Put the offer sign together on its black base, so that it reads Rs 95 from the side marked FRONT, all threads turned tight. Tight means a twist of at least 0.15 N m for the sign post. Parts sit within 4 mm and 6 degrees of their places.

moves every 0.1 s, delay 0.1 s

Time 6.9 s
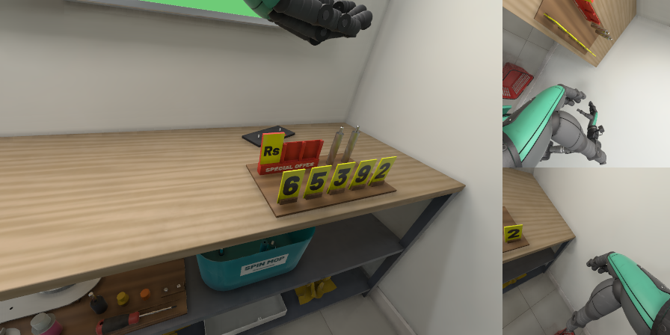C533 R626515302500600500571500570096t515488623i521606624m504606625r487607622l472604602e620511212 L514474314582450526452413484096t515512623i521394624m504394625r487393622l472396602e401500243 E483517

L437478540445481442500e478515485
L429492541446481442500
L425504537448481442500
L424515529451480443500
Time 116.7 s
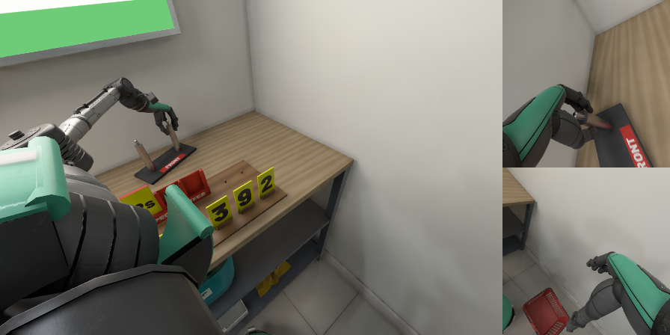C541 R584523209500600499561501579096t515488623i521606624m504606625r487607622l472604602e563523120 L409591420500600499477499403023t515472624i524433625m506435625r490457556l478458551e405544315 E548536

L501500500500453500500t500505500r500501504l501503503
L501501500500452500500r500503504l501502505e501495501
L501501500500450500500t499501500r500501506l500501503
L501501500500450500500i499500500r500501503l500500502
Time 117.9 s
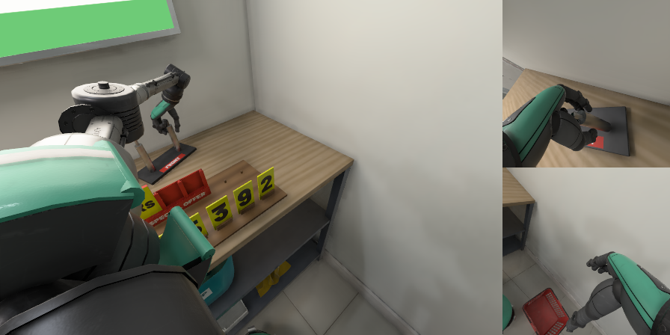C541 R584523209500600499561501579096t515488623i521606624m504606625r487607622l472604602e563523120 L409591421501600500600499507031t515476624i523430625m506430625r490460566l479461559e434534337 E548536

hold
hold
Lt500498500i500503500m500503500
Lt500492500i500509500m500509500
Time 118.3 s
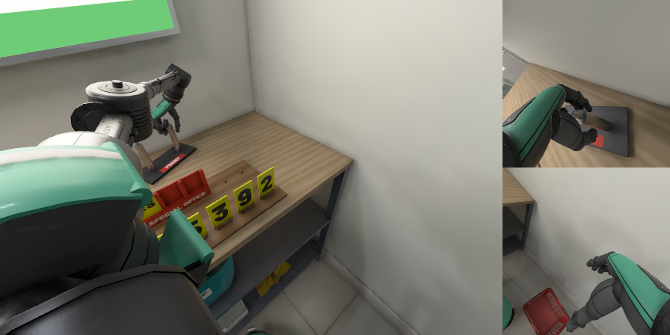C541 R584523209500600499561501579096t515488623i521606624m504606625r487607622l472604602e563523120 L409591421501600500600499508030t515476624i523431625m506431625r490460566l479461559e435534337 E548536

Lt500489500i500511500m500511500
Lt500497499i500502499m500501499
Lt501491497i499504498m500502498r500500498l500499498
Lt502480492i498509496m500507495r500500497l500500497
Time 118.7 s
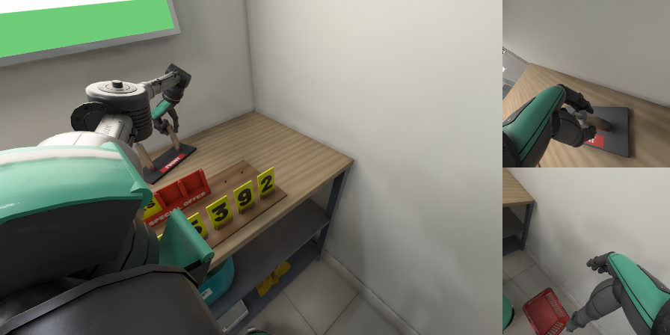C541 R584523209500600499561501579096t515488623i521606624m504606625r487607622l472604602e563523120 L409591420501600500600499508020t515470624i524435625m506436625r490460565l479461559e435534337 E548536

L501499500500503500500t503477491i498512495m500510495r500500497l501500497
L499498500501516501500t503476491i498515495m500512495r500500497l501500497
L499497500501529501500t502481494i498513497m500510497r500500497
L499497500501538500500t502483495i499511497m500509497r500500497l500500498
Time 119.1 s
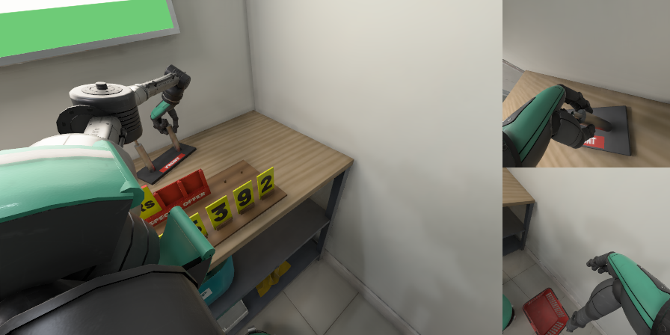C541 R584523209500600499561501579096t515488623i521606624m504606625r487607622l472604602e563523120 L409591420500600500599500487017t515468623i524436625m506437624r490460561l479461555e424534332 E548536

L499497501500545500500t503479493i498512496m500510496r500500497l500500498
L499497501501551500500t503476491i498513495m499510495l500499498
L499497501501554500500t504475490r500499498l500499498
L499497501501554500500r500499498e474517471
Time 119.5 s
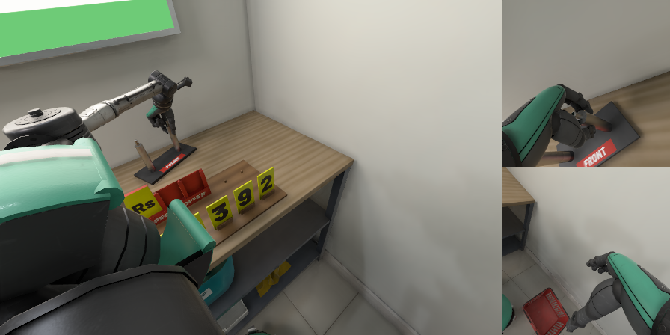C541 R584523209500600499561501579096t515488623i521606624m504606625r487607622l472604602e563523120 L409592420500600499568499427017t515469624i523437625m505438624r490460558l479460553e408539319 E548536

L499497501501553500500m500509496l500499499
L499497501502551500500r499499499l500499499
L499497501502549500500
L499497501501548500500e505504505
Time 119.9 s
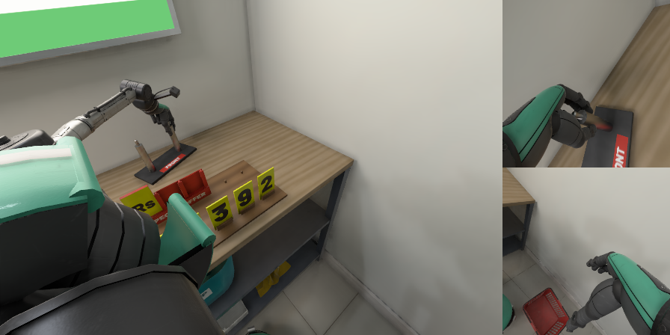C541 R584523209500600499561501579096t515488623i521606624m504606625r487607622l472604602e563523120 L409592420499600498502498400017t517469623i523436625m505438624r490459557l478459551e403544313 E548536

L500497501501546500500t500476491r500498499l500499499
L501498501500545500500
L501497501501537499500
L500496501501521499500
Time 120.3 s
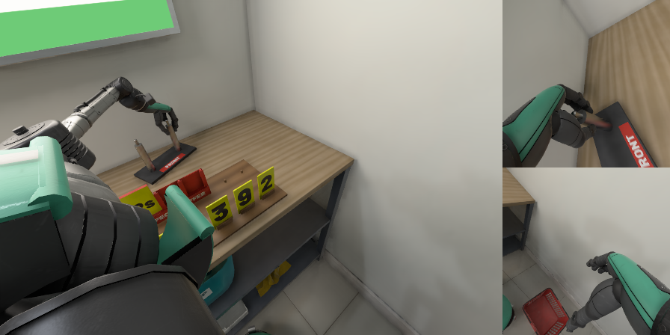C541 R584523209500600499561501579096t515488623i521606624m504606625r487607622l472604602e563523120 L409592420499600499444498417017t516469623i523436625m505438624r490457556l478458551e410540321 E548536

L500496501501507500500
hold
hold
L500496501501499499500t500485495i499508498m500505498
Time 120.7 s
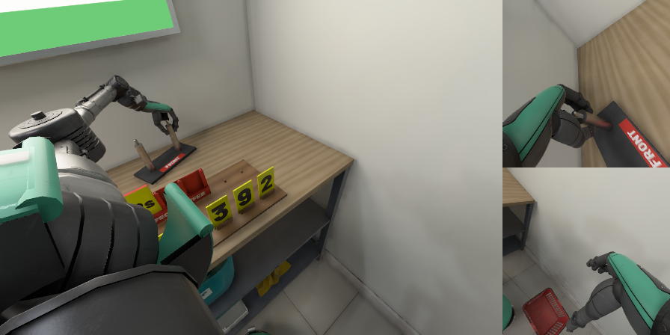C541 R584523208500600499561501579096t515488623i521606624m504606625r487607622l472604602e563523120 L409592420499600499439499421017t516468623i524436625m505438624r490457556l478458550e412539323 E548536

L500496501500496499500t500498500i500501500m500501500
L500497500500489500500t500501500i500499500m500499500
L500498500500481500500t500501500i500499500m500498500
L500499500500469500500t500501500i500498500m500498500
